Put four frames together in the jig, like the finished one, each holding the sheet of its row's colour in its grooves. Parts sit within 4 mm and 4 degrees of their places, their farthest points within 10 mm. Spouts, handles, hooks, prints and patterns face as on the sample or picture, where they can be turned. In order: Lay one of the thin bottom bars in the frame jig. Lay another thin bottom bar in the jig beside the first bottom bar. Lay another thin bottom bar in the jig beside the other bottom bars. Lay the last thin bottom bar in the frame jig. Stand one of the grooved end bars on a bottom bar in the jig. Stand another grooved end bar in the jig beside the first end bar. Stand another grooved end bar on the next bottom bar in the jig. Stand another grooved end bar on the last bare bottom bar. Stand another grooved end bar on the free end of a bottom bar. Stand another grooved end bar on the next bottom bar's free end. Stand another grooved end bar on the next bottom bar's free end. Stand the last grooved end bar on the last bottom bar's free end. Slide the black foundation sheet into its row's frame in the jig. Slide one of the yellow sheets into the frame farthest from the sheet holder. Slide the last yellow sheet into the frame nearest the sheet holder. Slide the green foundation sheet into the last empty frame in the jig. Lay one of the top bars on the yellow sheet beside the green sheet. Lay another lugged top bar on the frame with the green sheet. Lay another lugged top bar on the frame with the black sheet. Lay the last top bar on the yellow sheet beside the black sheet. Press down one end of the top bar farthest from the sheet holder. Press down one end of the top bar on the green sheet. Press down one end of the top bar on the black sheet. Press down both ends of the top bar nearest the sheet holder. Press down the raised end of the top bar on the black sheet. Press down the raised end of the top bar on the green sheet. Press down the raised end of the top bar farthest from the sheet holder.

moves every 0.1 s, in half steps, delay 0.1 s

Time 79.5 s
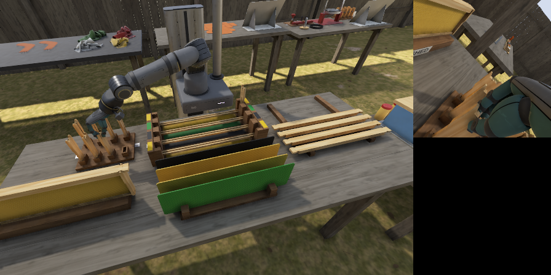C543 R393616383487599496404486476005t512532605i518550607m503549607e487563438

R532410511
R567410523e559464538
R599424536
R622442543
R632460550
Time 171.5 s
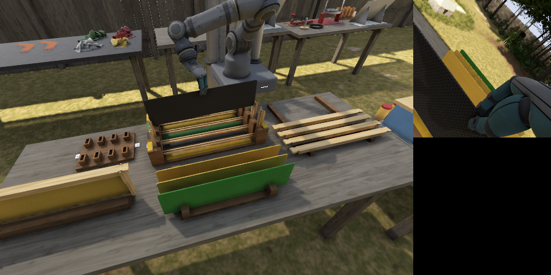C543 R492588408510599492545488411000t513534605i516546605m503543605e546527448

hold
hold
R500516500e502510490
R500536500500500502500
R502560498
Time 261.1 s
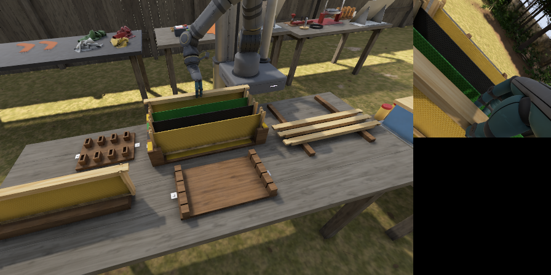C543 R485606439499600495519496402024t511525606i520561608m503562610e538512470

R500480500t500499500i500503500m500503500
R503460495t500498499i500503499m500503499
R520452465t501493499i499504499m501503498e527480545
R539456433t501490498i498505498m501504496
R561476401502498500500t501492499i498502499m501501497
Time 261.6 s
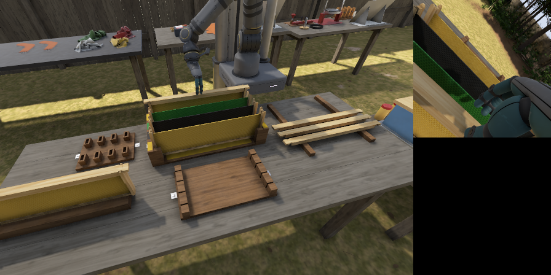C543 R486601437499600495519496402032t511521606i520565607m503566608e540510474

R577494384t501496499i499498499m500498498
R586508378
R593516377i499497500e537510469
R598522382500498500500m500498500
R603526386
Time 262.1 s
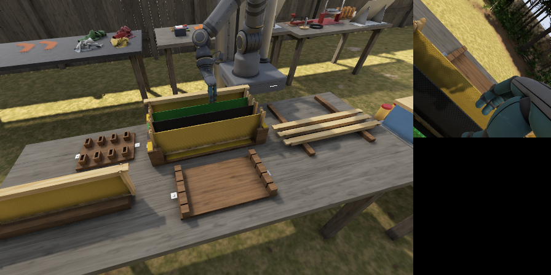C543 R501600415499600497520497402037t512515605i518564606m503564606e547509476

R608530393
R613532398500498498500
R619534407
R624536413
R628536422e555528471
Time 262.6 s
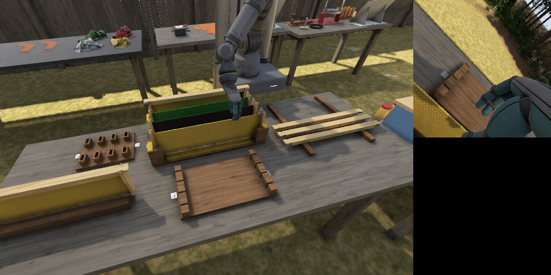C543 R523606394500600498521498402036t512515605i517564606m503563606e555513468

R632538433500498500500e559530476
R637538444e559528482
R641538455
R645538466
R646538477
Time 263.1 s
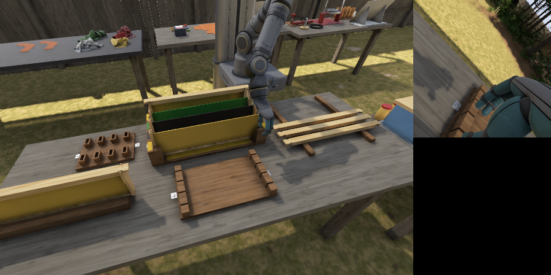C543 R550614382500600498522498402036t512515605i517564606m503563606e567518463

R649538492500498498500
R649538502
R648536516e553520518
R646536524502498500500e554522522
R644534534
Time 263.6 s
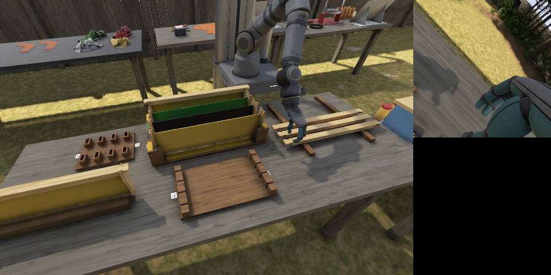C543 R579621381500600498522498403036t512515605i517564606m503563606e577522464

R642534542
R640532551
R637532557500498498500e550520536
R635530565e575538560
R632528568e598558587
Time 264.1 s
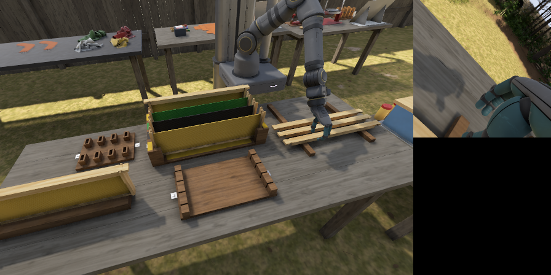C543 R607628390500600499523499403036t512515605i517564606m503563606e586526469

R627526573502498500500e599572606
R619524571e586578609
R597520562e564570592
R573516549e542554571
R543510530e522532542
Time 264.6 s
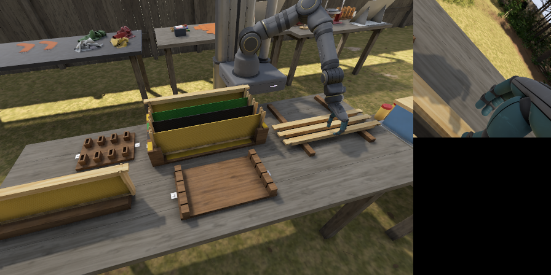C543 R631634404499600500525500403036t512515605i517564606m503563606e604539487

Re510516521
hold
hold
hold
R498512500
R498524500
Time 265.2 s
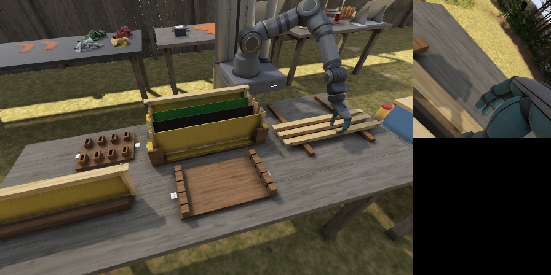C543 R635635406500600500524500403036t512515605i517564606m503563606e606543493

R498532498
R498532498
R500524500
hold
R498504500
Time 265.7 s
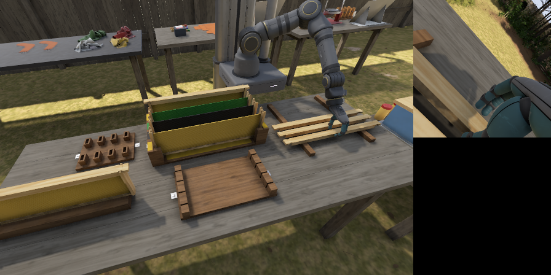C543 R635640406500600500524500403036t512515605i517564606m503563606e607545490

hold
hold
Rt501509501i501496501m500495501
Rt500507501i502496501m500496501
Rt500508501m500496501
Rt501509500i501496501m500496501
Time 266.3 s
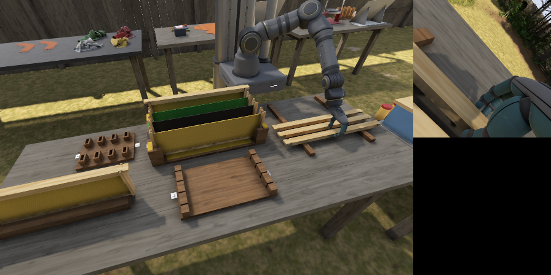C543 R635641406500600500524500403028t513520605i518561607m503560607e607545490

Rt501512498i500496500m500496500
Rt500514497m499496500
Rt500514497i499496500m499496500
Rt499514497
Rt499514497m499495500
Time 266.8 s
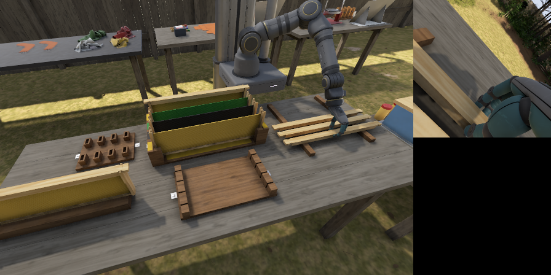C543 R635640406500600500524500403023t512525606i519560607m502560608e607545490

Rt499514497
hold
hold
hold
R498486498
R497466497
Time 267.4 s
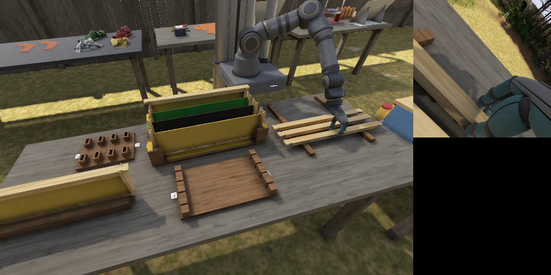C543 R635640407500600500524500403023t511526606i519561608m501561609e607545490

R485436493
R470412487e478454518
R442400475e462434506
R416400465e449422491
R390410459e436416474
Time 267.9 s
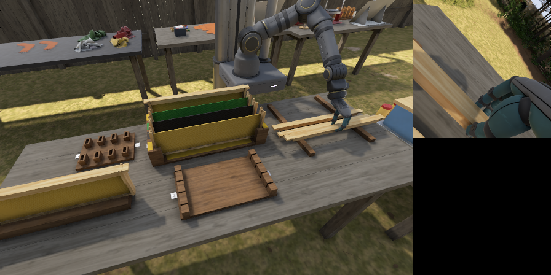C543 R631629405500600500524500403023t511527606i519562608m501562610e604538492

R374420458e428416466
R365432460e418422461
R361442463e414428461
R358450467e410436464
R355456472e409444468
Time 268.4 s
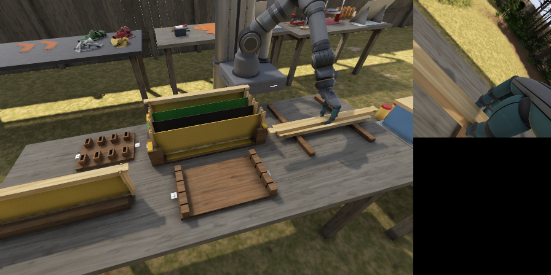C543 R608613397500600500524500403023t511527606i519562608m501562610e589522486

R351460477e408452473
R350464483e412460483
R348464491e414466489
R349466497e419472496
R350466504e423474504
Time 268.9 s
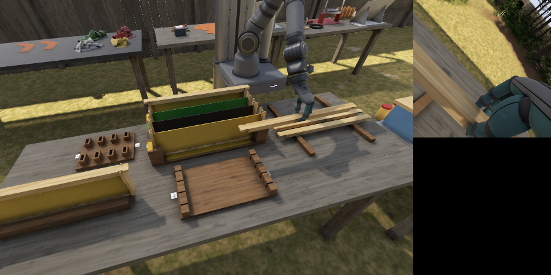C543 R579605393500600500524500403023t511527606i519562608m501562610e571512481

R350466510e426480508
R351466518e430482513
R351466524
R352466531
R354468538
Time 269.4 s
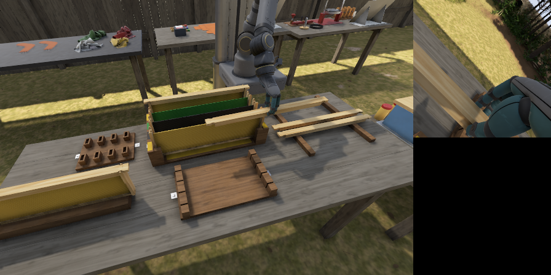C543 R549598395500600500524500403023t511527606i519562608m501562610e556508483

R355470544
R358472551
R358474557
R361478564
R364486568
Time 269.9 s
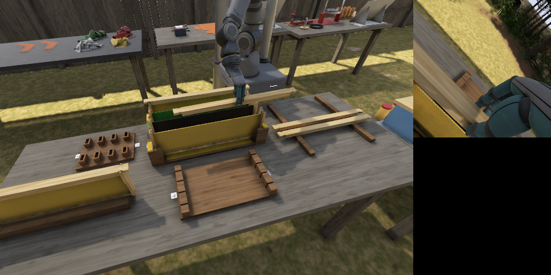C543 R521592404500600500524500403023t511527606i519562608m501562610e545506488

R368496571
R375514573
R388530570
R416546555
R447550537
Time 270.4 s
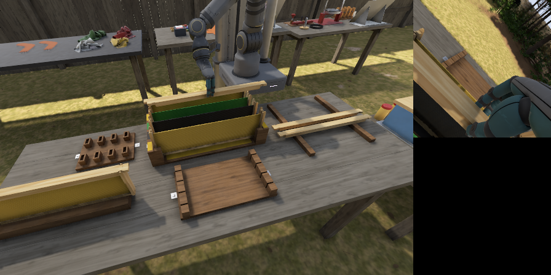C543 R495592418500600500525500403023t511527606i519562608m501562610e546508477

R473538519
R490522508
hold
hold
hold
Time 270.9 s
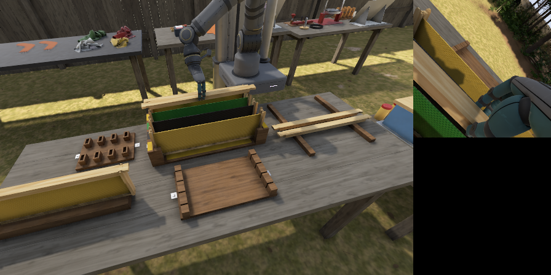C543 R489599423500600500524500403023t511527606i519562608m501562610e543512469

hold
R499506504494502499500
R500514508488502497500
R500524508
R501530506492502498500
R500534502
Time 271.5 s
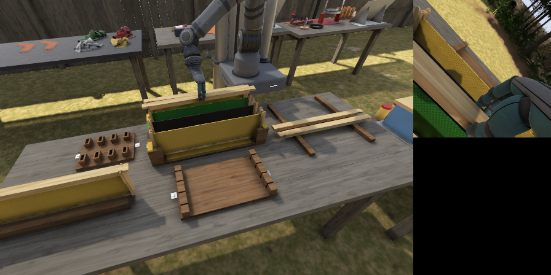C543 R489601424501600496524496403023t511527606i519562608m501562610e541512469

R500534500
R500524500
hold
hold
hold
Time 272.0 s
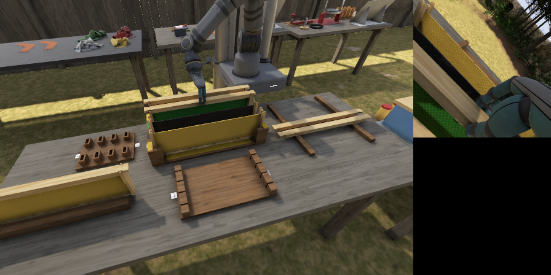C543 R489606424501600494523494403022t511527606i519562608m501562610e540513466

Rt499505499i500495500m500495499
Rt500502500i500498500m500498500
R498504498t500499500i500501500m500501500
R498500498t500499500m500502500
R498480500t500499499i500502499m500502499
R503456497t500498499i500503499m500503499e516484528
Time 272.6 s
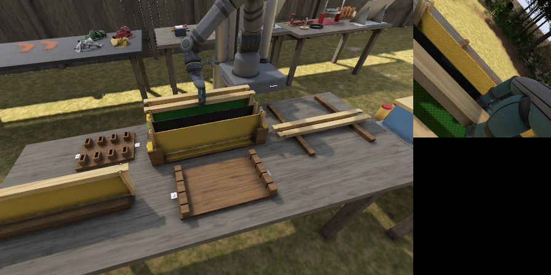C543 R489606424501600494523494403026t511525606i519563608m501563610e540514465

R515426487t500494499i499503499m501503499
R533408472t501492499i499503498m502503497
R560414450502500500500t501491499m502502497
R587436431t501494499i499499498m502499497
R608466419t501497500m501498499
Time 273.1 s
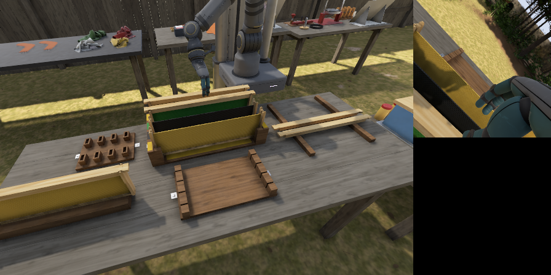C543 R494592420501600495523495403037t512517605i518566606m503567606e544508477

R619490416i500498500m501497499
R627508417t501500500
R632520423500500500500i500499500
R636530430502498500500i500499500
R639536438
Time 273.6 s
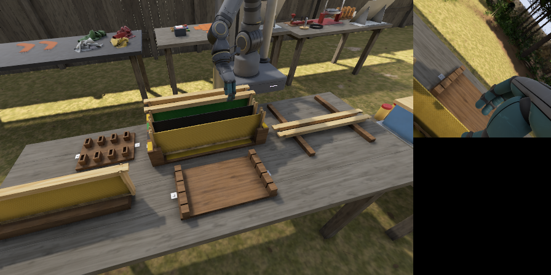C543 R518591404500600496523496403036t513515605i518564605m504564605e543506489

R638542449
R639544455e557510463
R641546466500500498500
R643548472
R645548483502500498500
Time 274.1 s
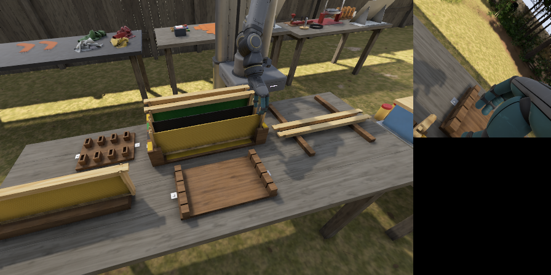C543 R546600394500600497524497403036t513515605i518563605m504564605e553507481

R645548493
R643548501
R643548509
R643548519e561520495
R641546527502500500500
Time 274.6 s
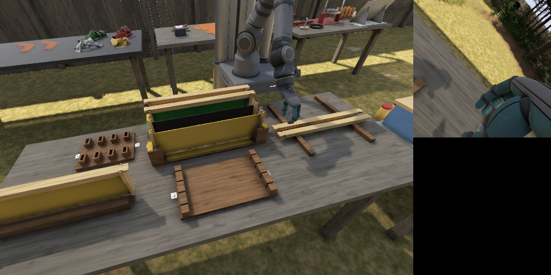C543 R574610393501600498523498403036t513515605i518563605m504564605e564511477

R639546537
R638546545
R636546551
R633546558
R629548563502498498500
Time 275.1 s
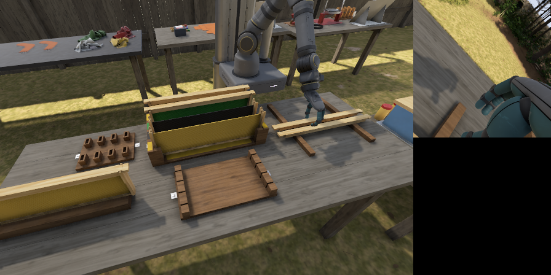C543 R602619401500600499523499403036t513515605i518563605m504564605e576515478

R625550566e556532516
R618552569
R608554569
R584552557
R558544542
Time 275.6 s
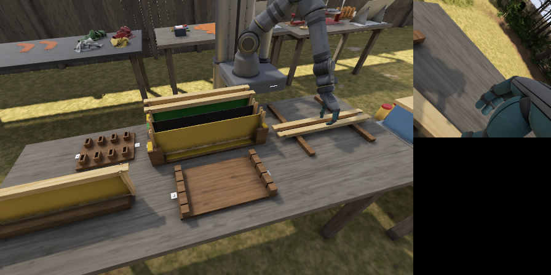C543 R626629414500600500524500403036t513515605i518563605m504564605e588522481

R532530521
hold
hold
R500500500
hold
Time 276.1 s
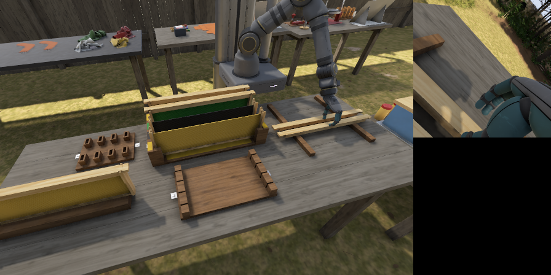C543 R632634418501600500524500403036t513515605i518563605m504564605e594527483

hold
R498512500
R498524500
R498534500
R498534500
hold
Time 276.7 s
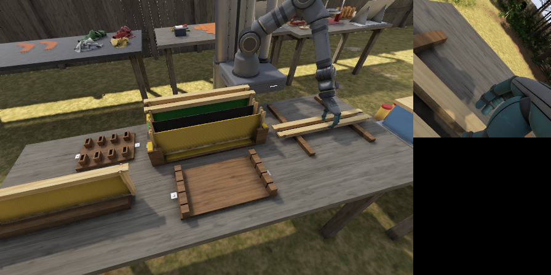C543 R632638418501600500524500403036t513515605i518563605m504564605e597529485

R498512500
hold
hold
hold
hold
Rt500509500i501496501m499496501
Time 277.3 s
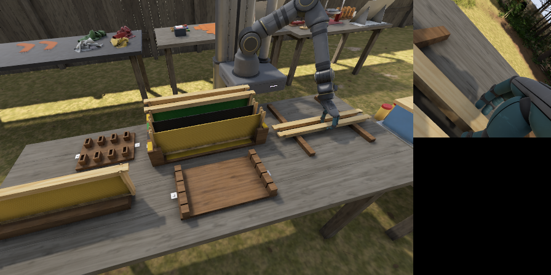C543 R632641419501600500524500403036t513515605i518563605m504564605e600534489

Rt500507501
Rt500507501m499496501
Rt500508500i500496500m500496501
Rt501510499i500496500m500496501
Rt500512498m500496501
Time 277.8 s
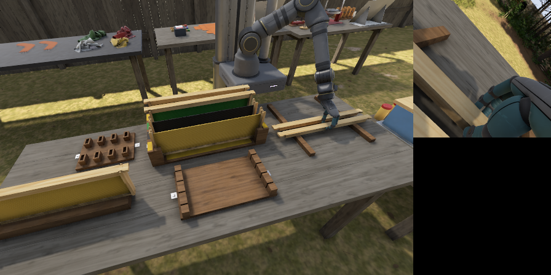C543 R632641419501600500524500403024t513523606i519559606m503559607e600534489

Rt500514497m500496501
Rt499514497i501496500
Rt499514497m500495500
Rm500494499
Rt498514497
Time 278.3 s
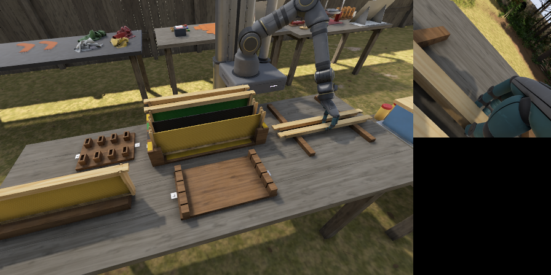C543 R632640419501600500524500403023t512526606i520561607m503561609e600533489

hold
hold
hold
hold
Re483486467
Re470476442
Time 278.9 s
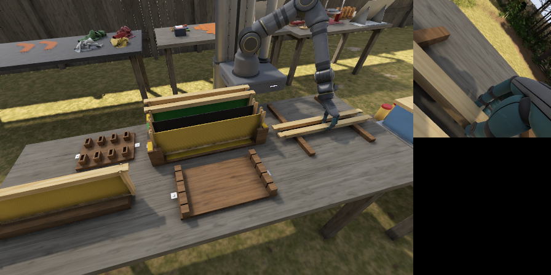C543 R632640419501600500524500403023t512526606i520561608m502561609e600533489

Re456470423
Re452476420
Re448482419
Re448488419
Re446494420
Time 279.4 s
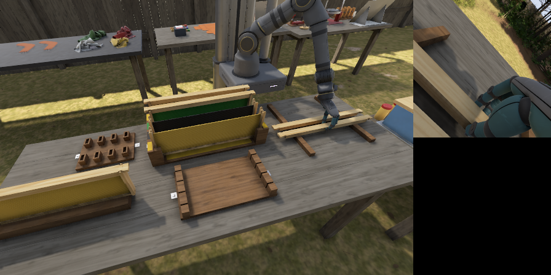C543 R632640419500600500524500403022t512526606i520561608m502561609e593529476

Re446500420
Re443508422
Re442514422
Re440522421
Re436530420
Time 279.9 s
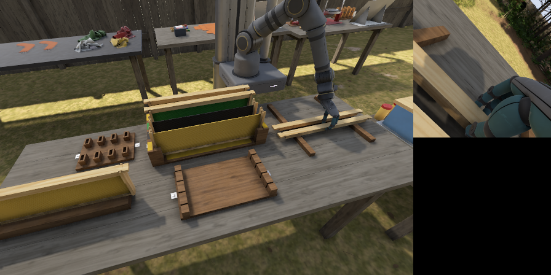C543 R631640419500600500524500403022t511526606i520561608m502561609e582528461

Re433538422
Re429550421
Re429556425
R498484498e440538448
R499466496e456508478
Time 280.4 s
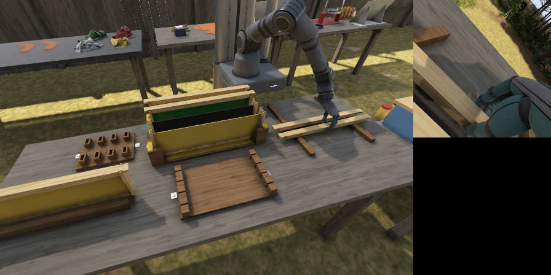C543 R631640419500600500524500403023t511526606i520561608m502561609e569536446

R492436492e458472505
R480408487
R456390476
R434386463
R408396453
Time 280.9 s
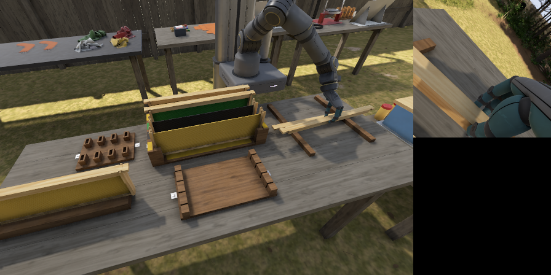C543 R628626416501600500524500403023t510527606i520561608m502562610e559531446

R391408445e415428571
R377424444e418440574
R369436442
R365448446
R358456448
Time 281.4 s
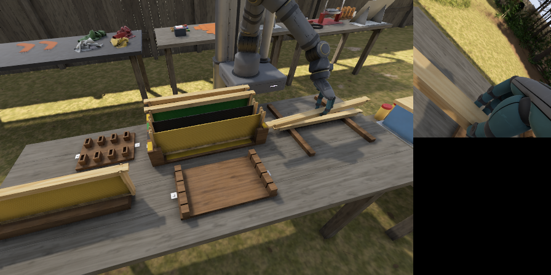C543 R606609406501600500524500403023t510527606i520561608m502562610e543516460

R354464456
R351468459
R348472466
R347474470
R345474478
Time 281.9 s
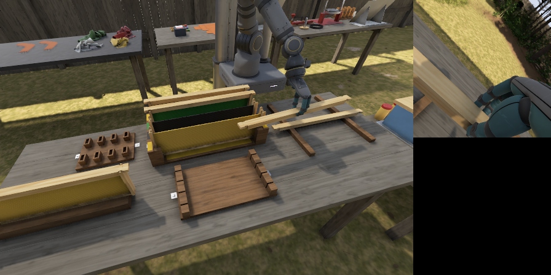C543 R577602398501600500524500403023t510527606i520561608m502562610e533511474

R344474484e369546547
R342472492e367558555
R341472498e376568563
R343474504e394570571
R344476511e402580573
